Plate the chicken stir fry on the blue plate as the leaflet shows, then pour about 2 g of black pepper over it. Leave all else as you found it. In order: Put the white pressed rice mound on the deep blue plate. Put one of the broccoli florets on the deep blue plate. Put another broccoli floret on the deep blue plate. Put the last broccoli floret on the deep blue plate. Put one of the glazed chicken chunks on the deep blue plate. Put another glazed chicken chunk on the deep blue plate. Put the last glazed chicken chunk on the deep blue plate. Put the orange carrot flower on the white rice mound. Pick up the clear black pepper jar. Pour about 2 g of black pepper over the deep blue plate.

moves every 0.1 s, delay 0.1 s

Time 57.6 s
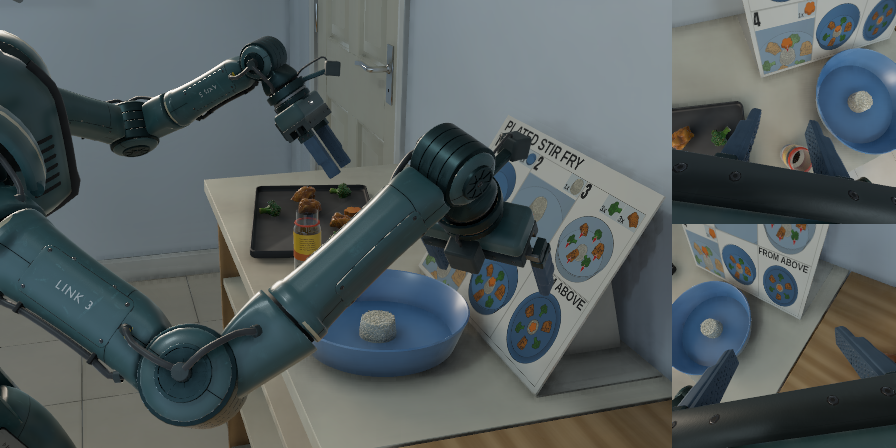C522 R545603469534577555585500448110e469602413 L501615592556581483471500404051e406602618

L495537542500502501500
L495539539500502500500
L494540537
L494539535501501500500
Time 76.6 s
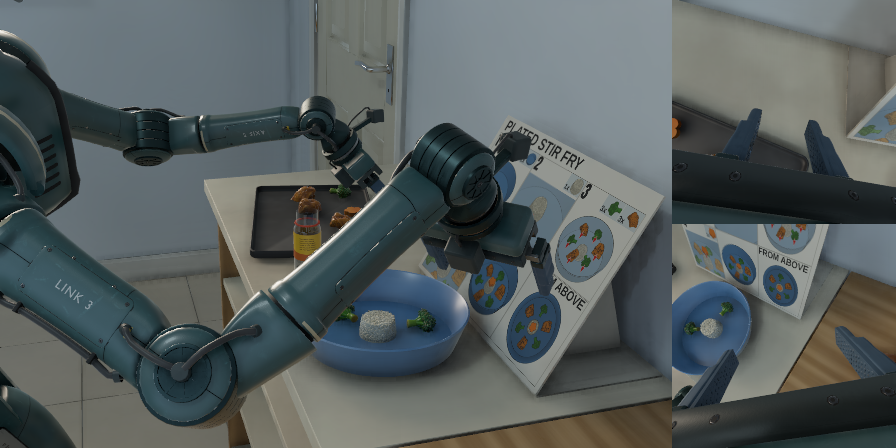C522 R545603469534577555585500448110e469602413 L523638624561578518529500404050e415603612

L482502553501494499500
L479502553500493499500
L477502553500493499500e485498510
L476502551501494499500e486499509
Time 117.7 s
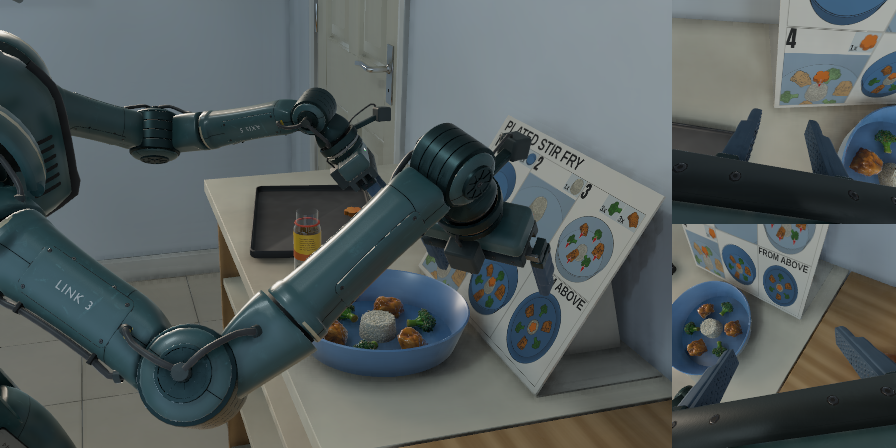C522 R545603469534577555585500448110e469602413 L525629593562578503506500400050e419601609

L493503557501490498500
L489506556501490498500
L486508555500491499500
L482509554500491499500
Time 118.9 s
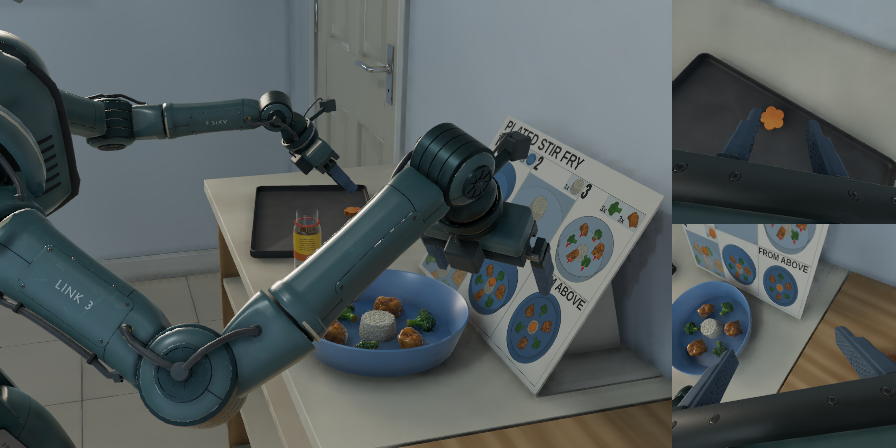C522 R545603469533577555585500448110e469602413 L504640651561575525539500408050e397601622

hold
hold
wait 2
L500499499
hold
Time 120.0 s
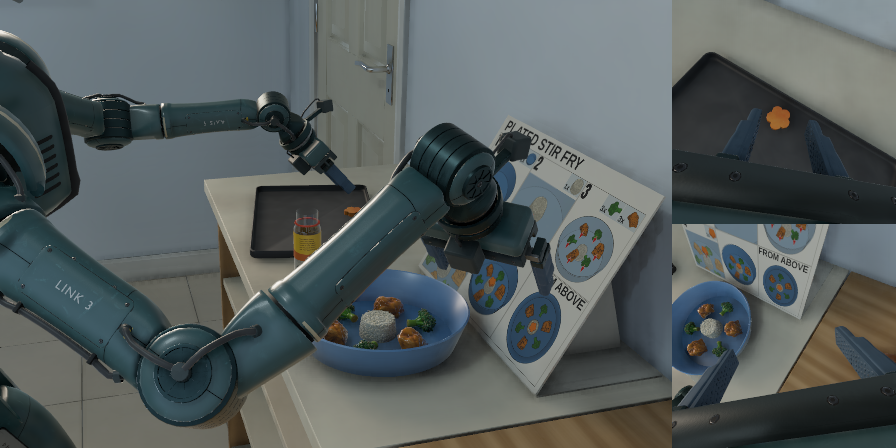C522 R545603469534577555585500448110e469602413 L505644652561575525539500408050e399602621

L510527505
L508522503
L506516502
L503508501
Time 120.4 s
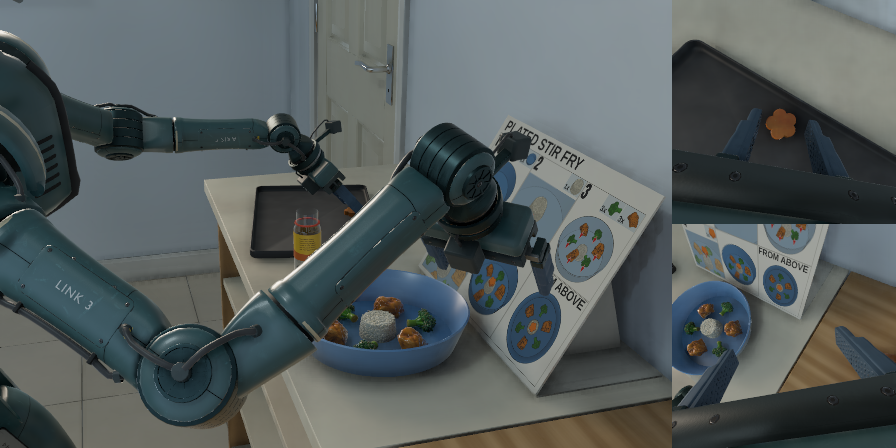C522 R545603469534577555585500448110e469602413 L508653654561575525539500408050e404605617

hold
hold
L499500500501500500495
hold
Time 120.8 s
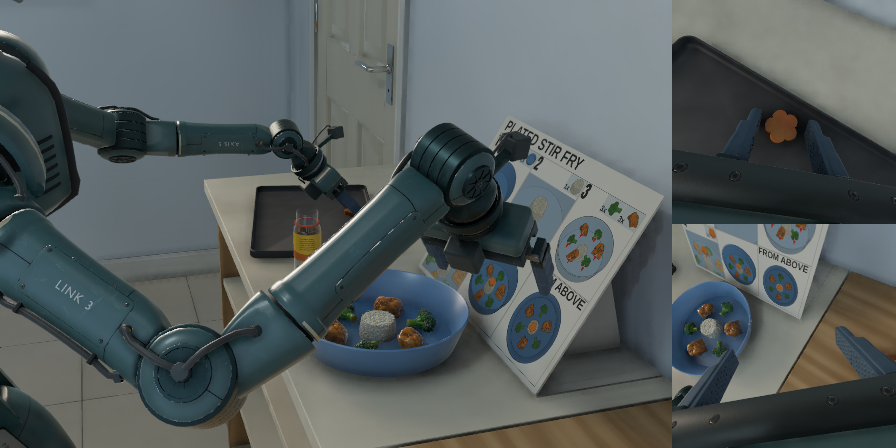C522 R545603469534577555585500448110e469602413 L508654654561575526539500408045e404605617

L500500500500500500495
L500500500
L500500500500500500495
hold
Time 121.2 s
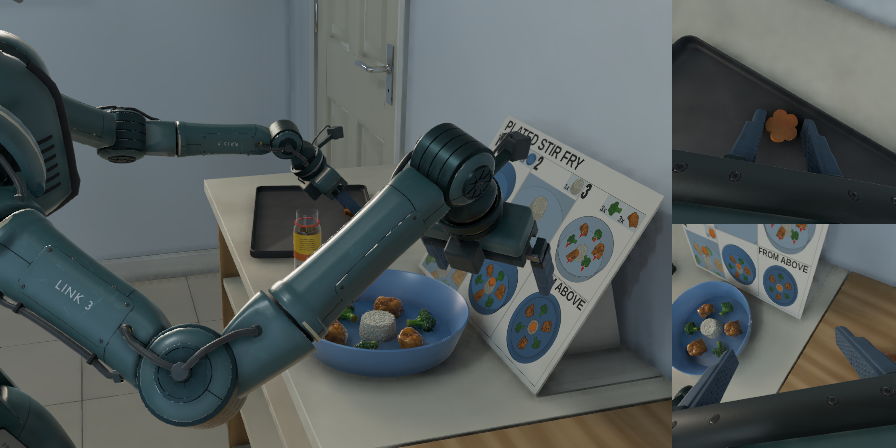C522 R545603469534577555585500448110e469602413 L508654654561575526539500408036e404605617

L500500501500500500495
hold
L500499500
L500492500500500500495
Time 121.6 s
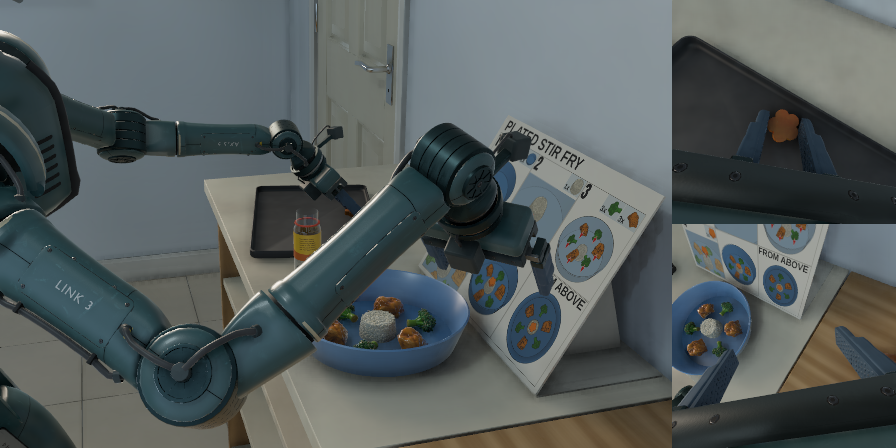C522 R545603469534577555585500448110e469602413 L508654654561575526539500408034e404605617

L500482500500500500495
L500470500500500500505
L500463500
L500466500500500500505
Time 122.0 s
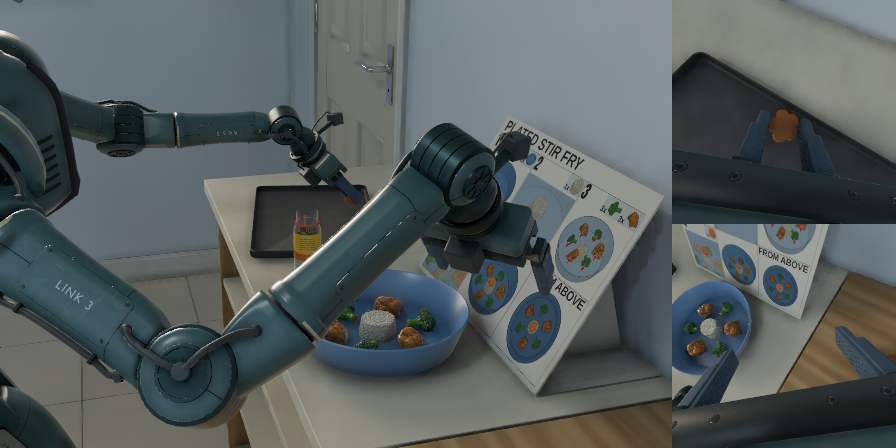C522 R545603469534577555585500448110e469602413 L508641654561575526539500408032e403601620

L500475500
L500487500
L500495500
hold
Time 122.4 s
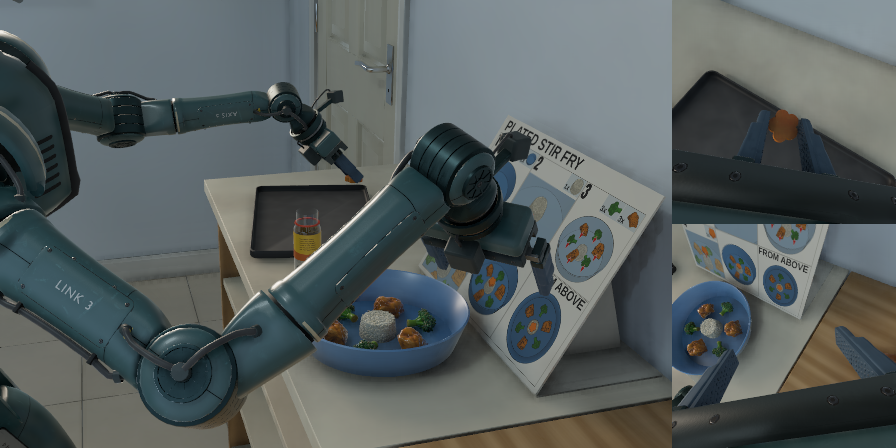C522 R545603469534577555585500448110e469602413 L508636654561575526539500408032e403599621

L500500500
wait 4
L500501501
hold
L500500500
hold
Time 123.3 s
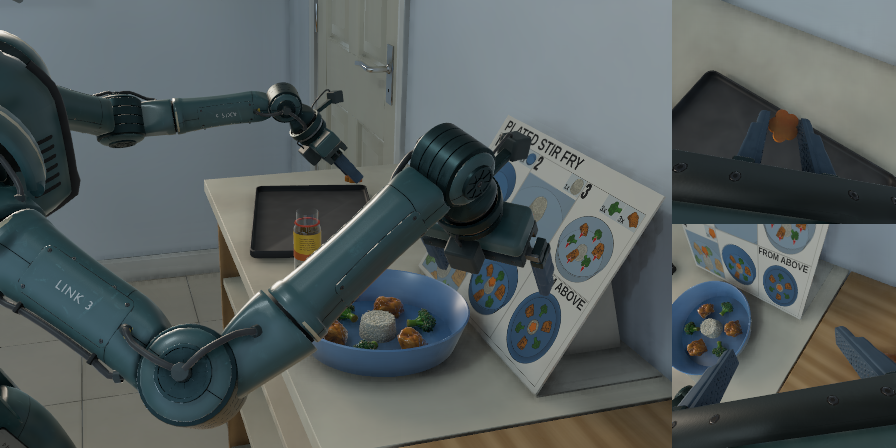C522 R545603469534577555585500448110e469602413 L508636654561575526539500408032e403599621

L500498494
L500496483500502500500
L502493468500504500500
L503490454500506500500
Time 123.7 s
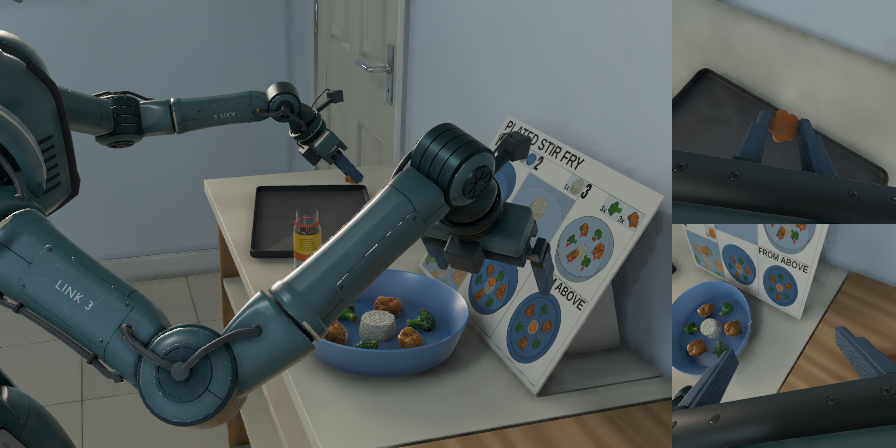C522 R545603469534577555585500448110e469602413 L509634645562575524536500407032e401599621

L503489445500508501500
L503489441500508501500
L503490441499508500500
L504491441499508500500
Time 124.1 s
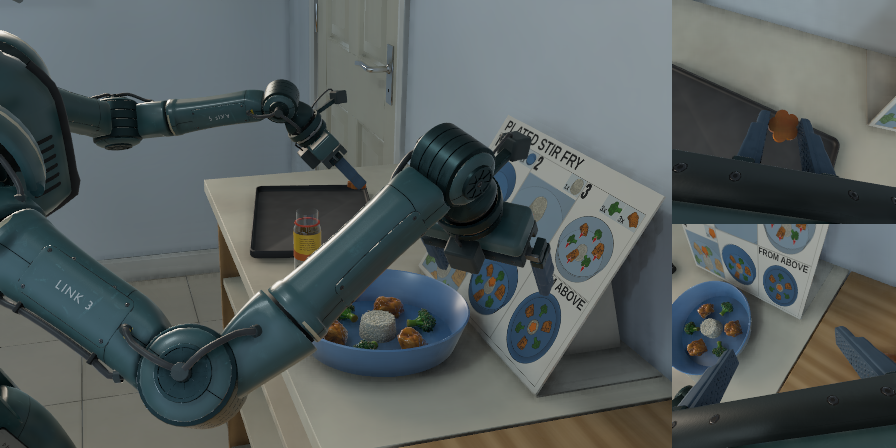C522 R545603469533577555585500448110e469602413 L510630624564575518526500404032e402600620

L503492441500508500500
L504493440500508500500
L504495441500508500500
L504496441500508500500
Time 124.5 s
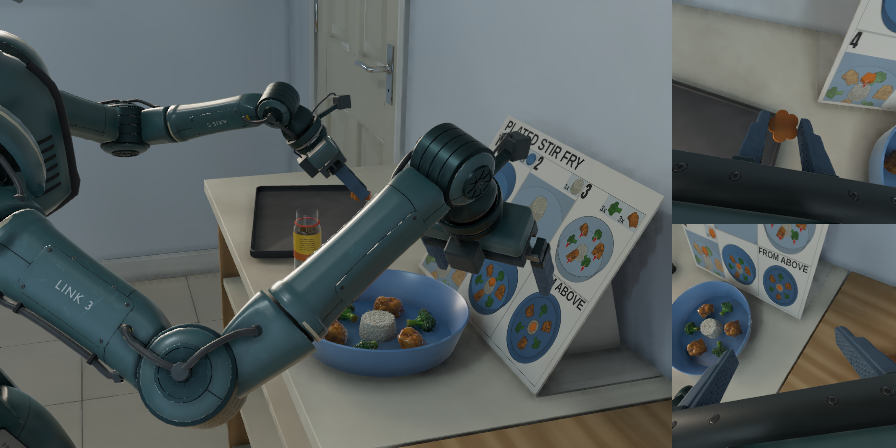C522 R545603469534577555585500448110e469602413 L512627596565575509514500401032e407603617

L503497441500508500500
L503498441500508500500
L503500441500508500500
L503501441499508500500
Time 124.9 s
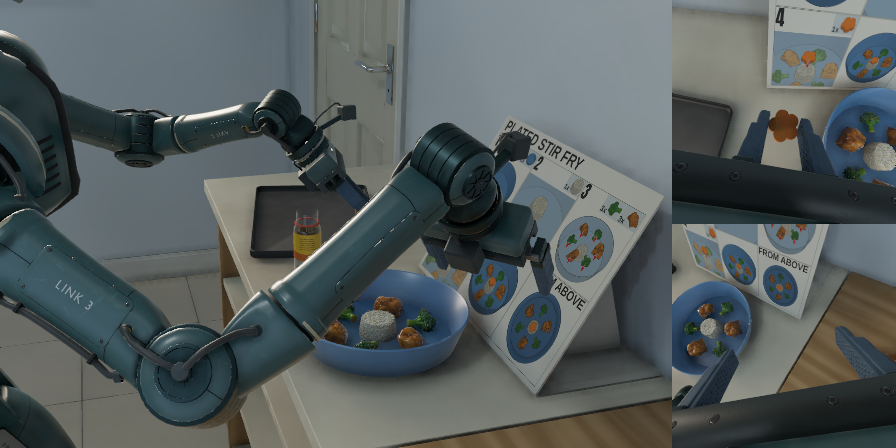C522 R545603469534577555585500448110e469602413 L514626574566575503504500400032e416606609

L503503440499508500500
L504504441500508500500
L504506442500508500500
L503507442500508500500
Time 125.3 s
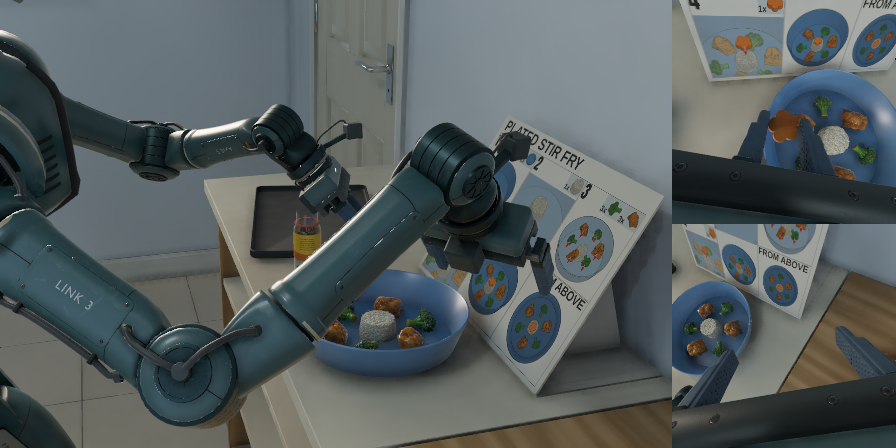C522 R545603469534577555585500448110e469602413 L515628549566575495492500400032e425608598

L502514446500507500500
L502523453500506500500
L502531466499504500500
L501533482
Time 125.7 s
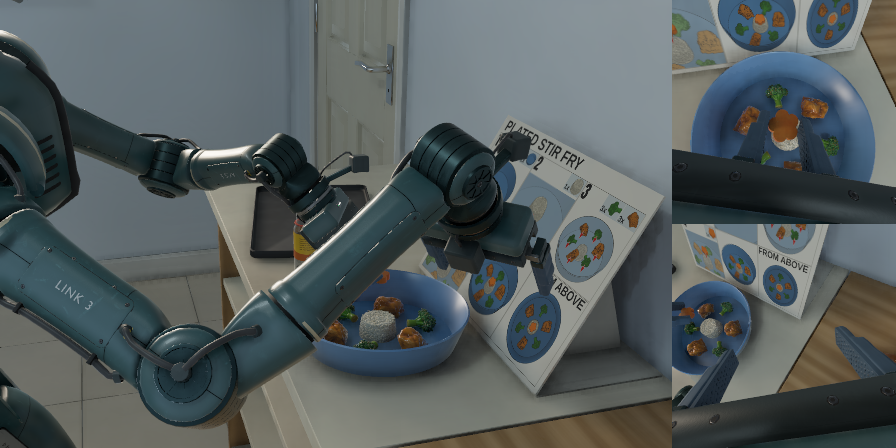C522 R545603469534577555585500448110e469602413 L517639528565575489484500401032e430612587

L500529494500501500500
L500522499
L500513500500500500513
L500506500
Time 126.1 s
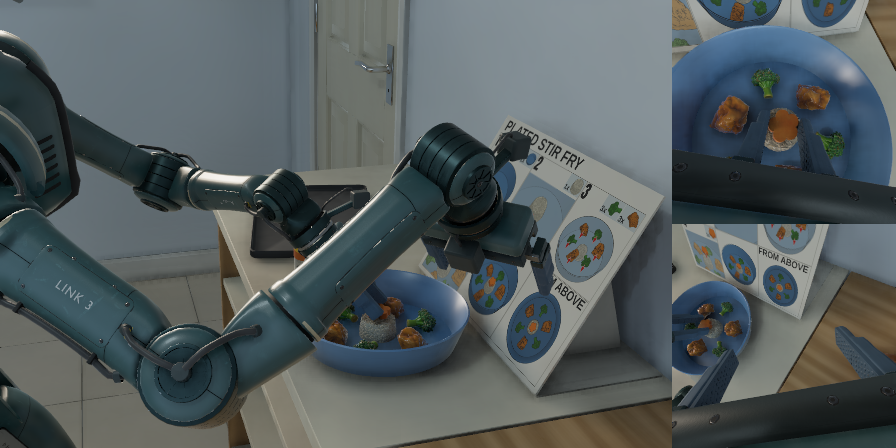C522 R545603469534577555585500448110e469602413 L516647527565575489483500401039e428616585

hold
hold
hold
hold
L496490501500501499500
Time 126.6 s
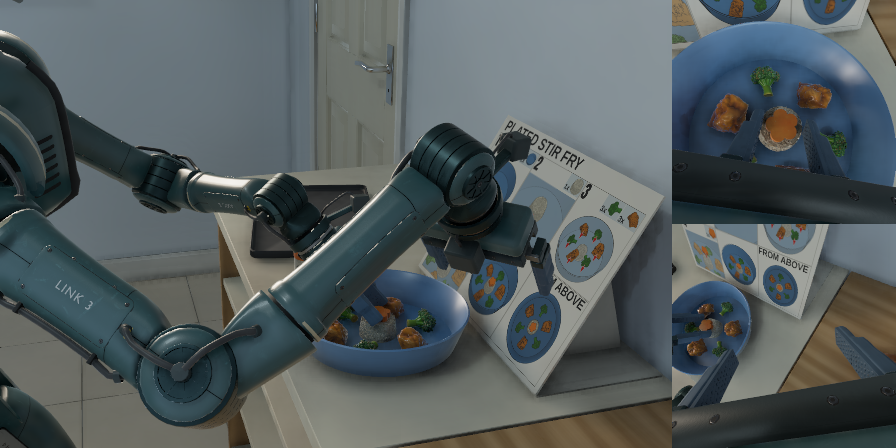C522 R545603469534577555585500448110e469602413 L516647527565575489483500401045e428616585

L492478502500501498500
L487465504499501497500
L483457506499501496521
L479455514499501495500
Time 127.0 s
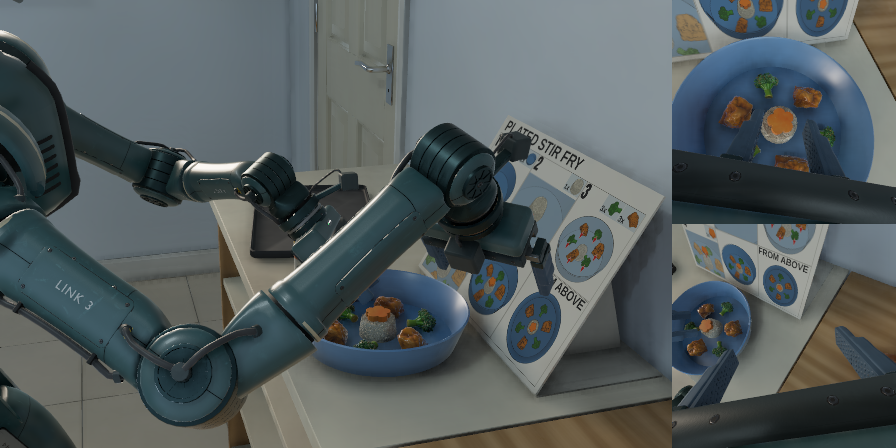C522 R545603469533577555585500448110e469602413 L510631530569572487481500402055e427614591

L476457522499501495500
L474462529499501495500
L473466534499501495500
L470472538499501495500
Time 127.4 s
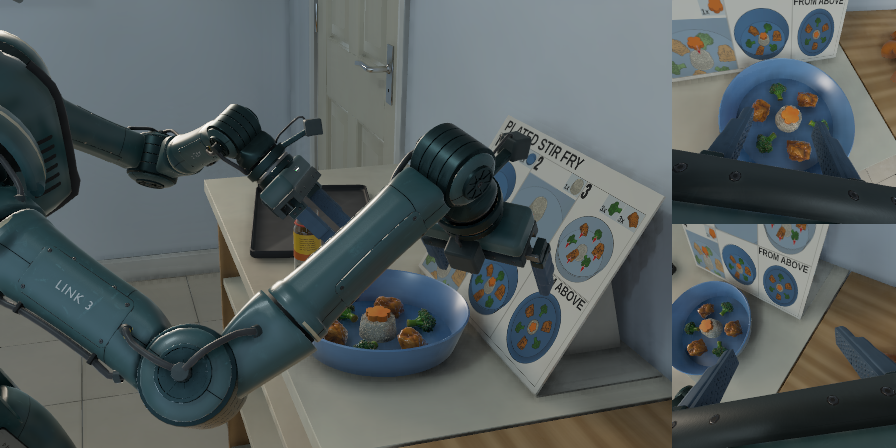C522 R545603469533577555585500448110e469602413 L499616542574566485480500402066e419610604

L469479540499501495500
L467488542499501495500
L466496544499501495500
L467506543499501494500
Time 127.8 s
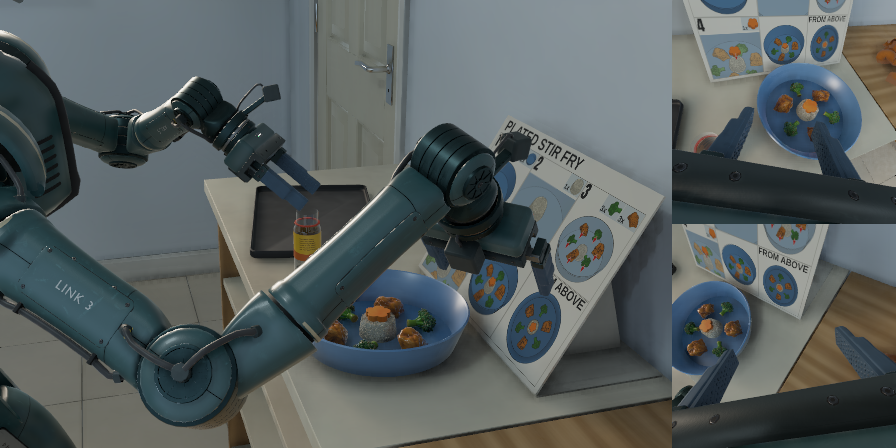C522 R545603469533577555585500448110e469602413 L487611558578560483479500402066e399605619

L468515541498501494500e425474529
L470523538498501495500e427465523
L474528536498501495500
L485535529499501496500
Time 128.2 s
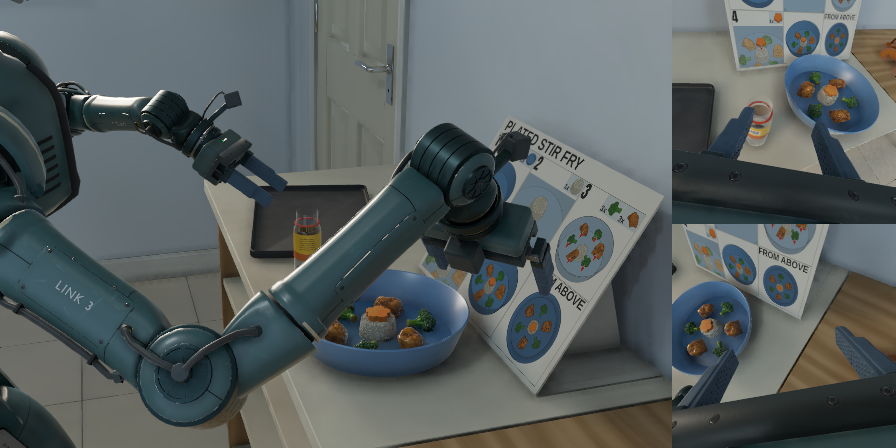C522 R545603469533577555585500448110e469602413 L474619574582553481477500403066e369593629

L497538523499501496500
L509532512
L515520503
L511508498
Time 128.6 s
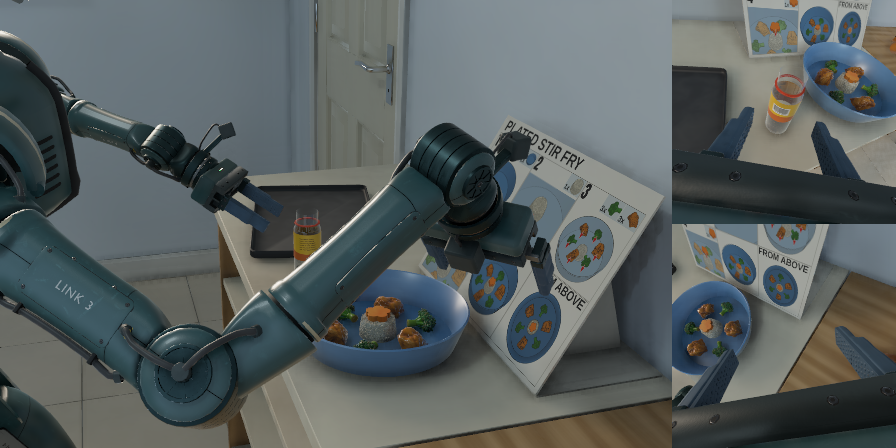C522 R545603469534577555585500448110e469603413 L476632580584550479476500403066e365595628

L504503498500500500500
hold
L500500500
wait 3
L500499501
hold
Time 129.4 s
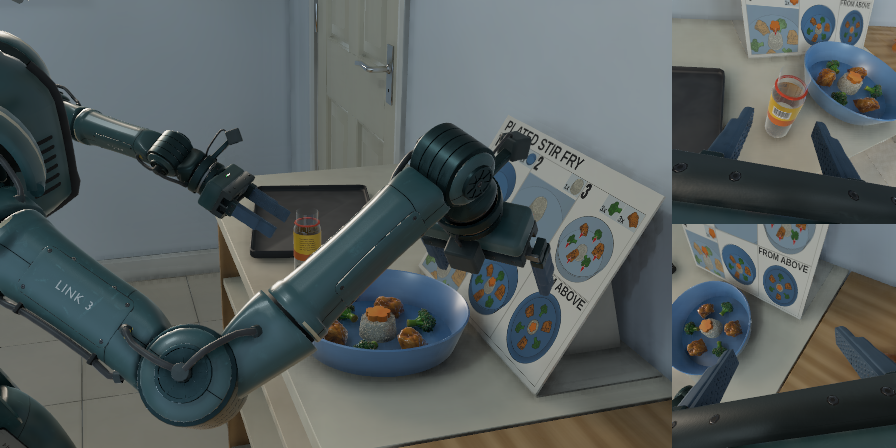C522 R545603469534577555585500448110e469603413 L477633580584550479476500403066e366596628

hold
hold
L508504497
L516508494
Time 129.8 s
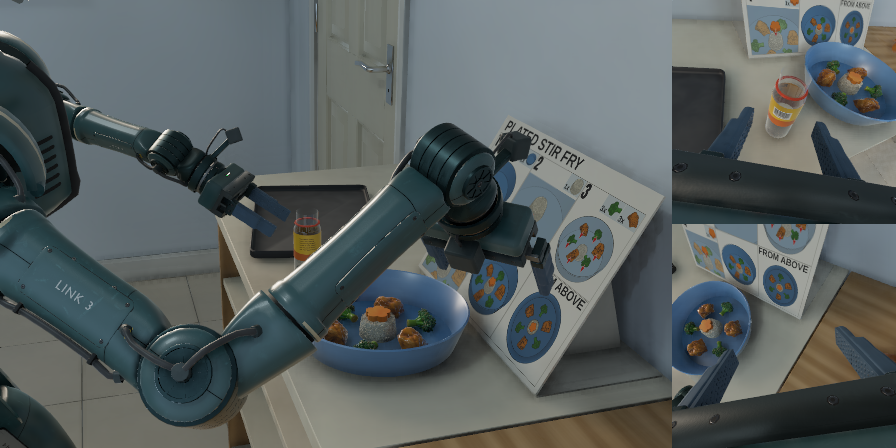C522 R545603469534577555585500448110e469603413 L478633580584550479476500403066e367597627

L524512492
L527514491
L526514492
L522512494
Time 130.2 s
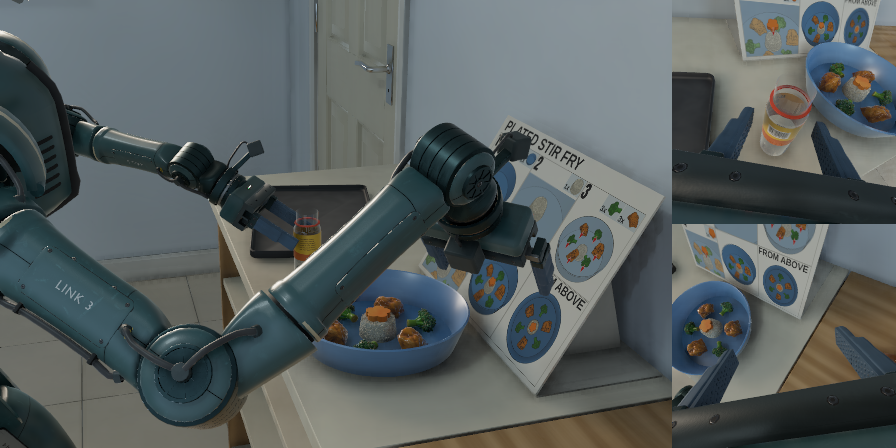C522 R545603469534577555585500448110e469603413 L489639576584550479476500403066e377607623

L516510496
L511507497e511505496
L506503498
L503501500
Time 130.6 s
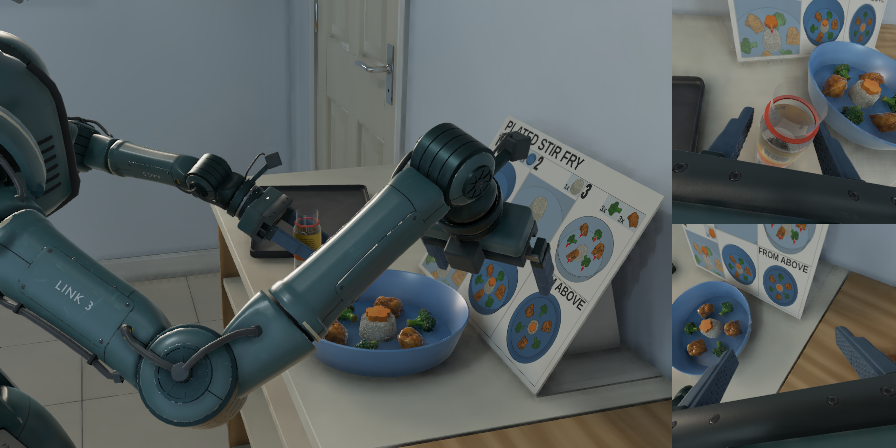C522 R545603469534577555585500448110e469603413 L494642575584550479476500403066e382610621

hold
L500500500500500500460
L500500500500500500460
L500500500500500500460
